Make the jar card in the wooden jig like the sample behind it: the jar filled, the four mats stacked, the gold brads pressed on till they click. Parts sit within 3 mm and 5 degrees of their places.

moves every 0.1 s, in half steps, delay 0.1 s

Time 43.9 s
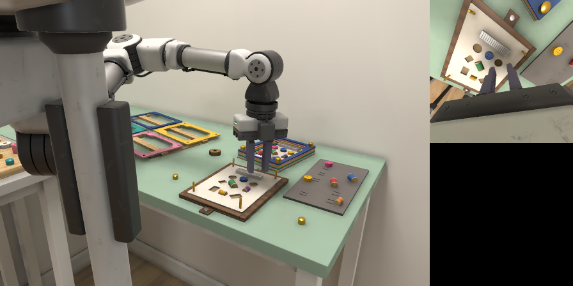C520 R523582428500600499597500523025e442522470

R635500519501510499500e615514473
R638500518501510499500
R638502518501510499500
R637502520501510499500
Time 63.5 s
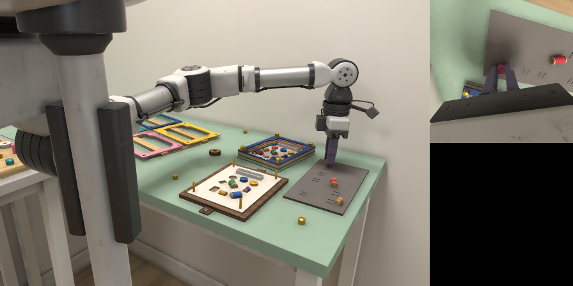C520 R575588458500600500486500401017e484538458

R428460477503490500500e434484537
R402472467506486500500
R384486461507484501500
R375496458507482501500
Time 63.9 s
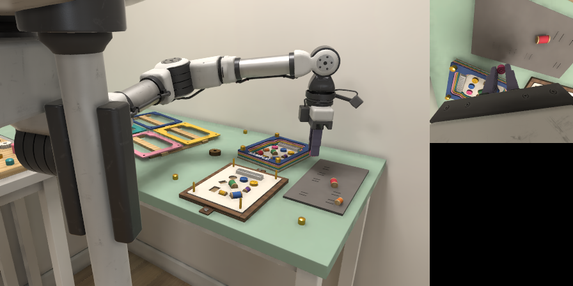C520 R559581453501600503493503400017e472535464

R374500460509482502500
R375500458509482502500
R375502458509482502500
R375504458509482502500
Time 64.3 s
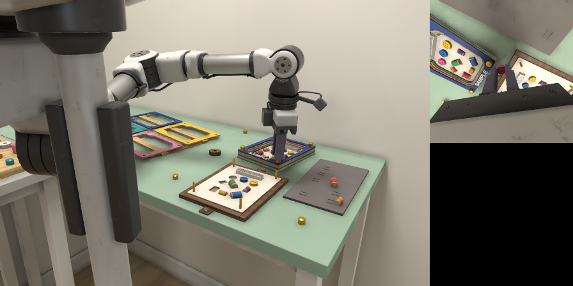C520 R538580446500600509504509400017e452531471

R387508464506484503500e420494508
R407512468503486503500e436502504
R434518477501490501500
R460520485501494501500
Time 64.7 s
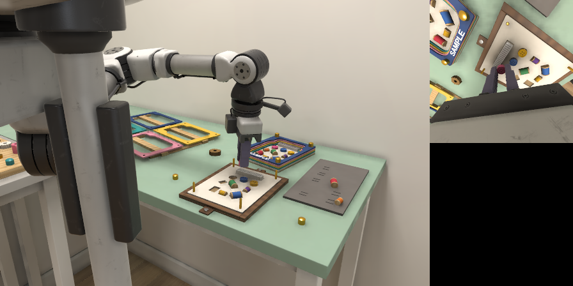C520 R514582438498599514516514402017e436530473

R478518491499496501500
R491514498
R499508499
hold
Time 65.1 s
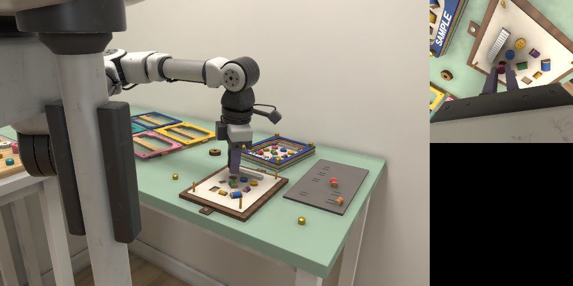C520 R509585437497599513518514403017e432531473

hold
R500500500
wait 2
R500510500
R500518500500502500500
R500520500
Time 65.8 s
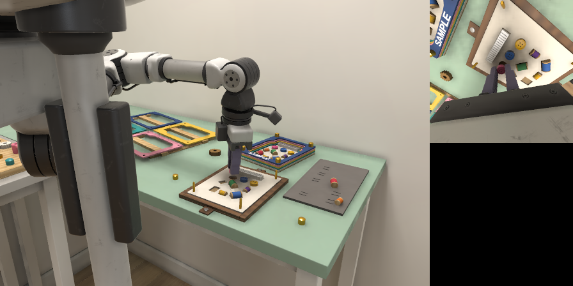C520 R510586436497599513518513403017e432531473

R500512500
R501506499
R501504496
R501504499493500499500
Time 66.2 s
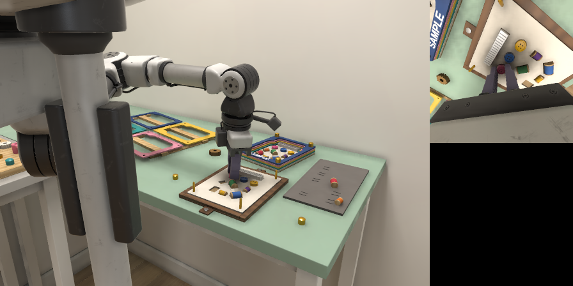C520 R510589436498599513517513402017e432533473

R500504500484500496500
R500504503480500495500
R500504503483500495500
R500502503489500498500
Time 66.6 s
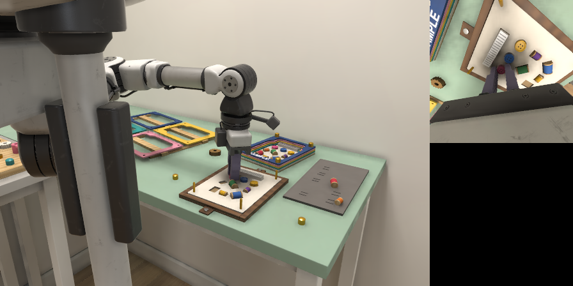C520 R510590436499600505517505402017e429536474

hold
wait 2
R500500500500500500516
hold
hold
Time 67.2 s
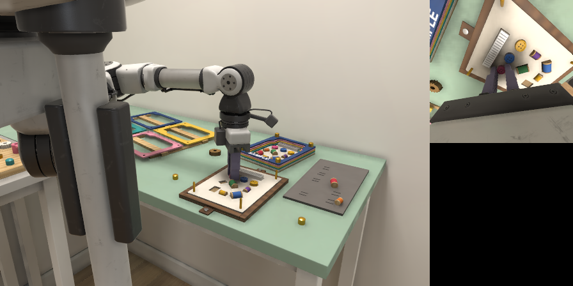C520 R510590436500600500517500402017e427539474

hold
hold
hold
R500492500
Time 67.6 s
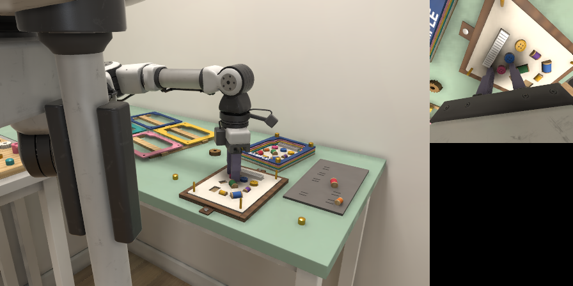C520 R510590436500600500517500402033e427539474

R501478499
R518468498500504500500
R546464494500510500500
R583470490500518500500
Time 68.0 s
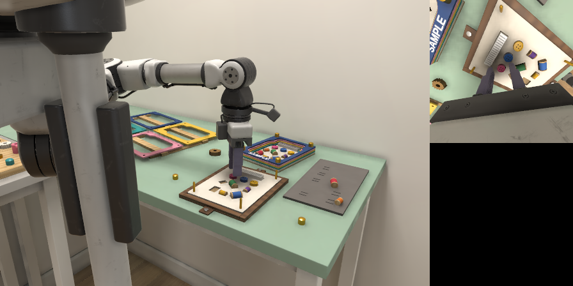C520 R512586436501600500516500401033e428537474

R611482486500524500500e617490491
R628492485500528500500e628502485
R632498483500528500500
R634500485500528500500
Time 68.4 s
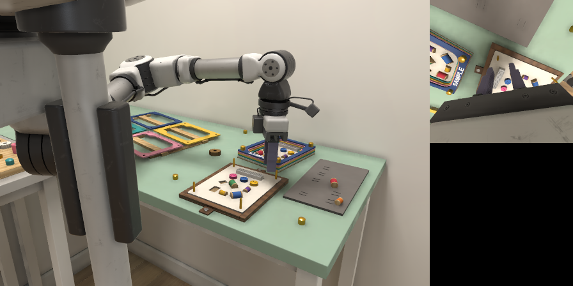C520 R531582434500600500502500400033e449535472

R634500485501528499500
R621502487501526499500
R600504489501522499500
R573508491500516497500
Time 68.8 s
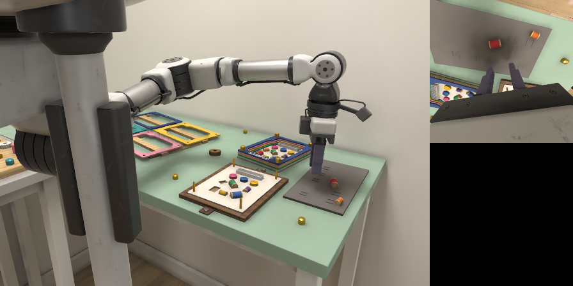C520 R559582430499600500481500402033e473534464

R551510495500510497500
R531510499501506499500
R514508499
R504506498
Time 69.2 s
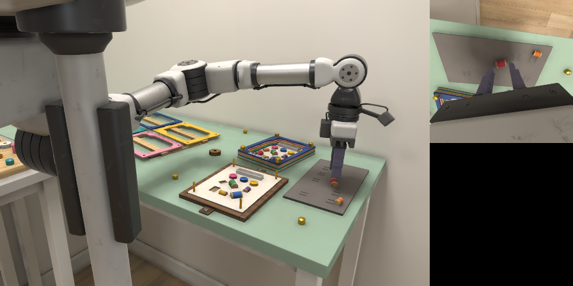C520 R568584429500600500474500403033e483535458

hold
hold
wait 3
R499510501500496500500
R499520501500494500500
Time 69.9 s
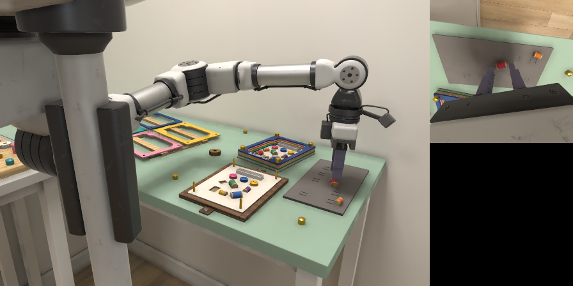C520 R569584429500600500474500403033e483536458

R499526501
R500524500
R500518500
R500512500
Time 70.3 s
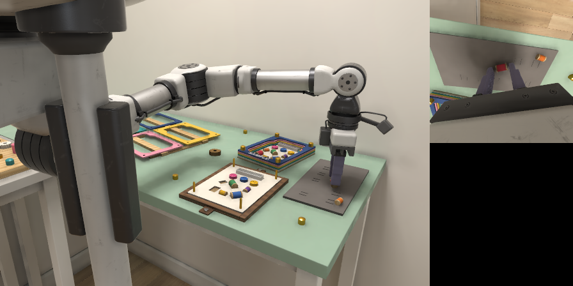C520 R568589429500600500477500403033e483538459

hold
hold
hold
R501500499499500499481
hold
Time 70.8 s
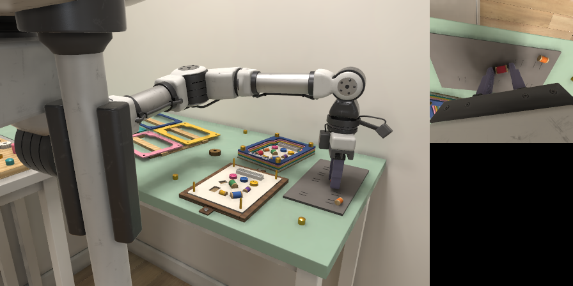C520 R568590429500600500477501403033e483538459

R500500500
hold
hold
hold
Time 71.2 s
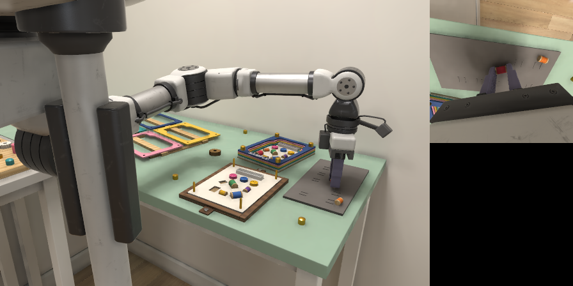C520 R569590429501600500477500403023e482539459

R499492499
R497478500
R483464498499502501500
R457456496499506501500
